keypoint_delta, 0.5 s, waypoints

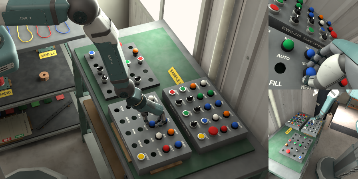R 100 1199 969, 0 100 0, 100 0 -4, 21, tips 15 27 124, 21 63 125, 3 64 126. Camera 1276, 2 72 69, 100 -2 0

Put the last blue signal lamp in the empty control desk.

R500489500487501500513501499t500491500i500509500m500510500
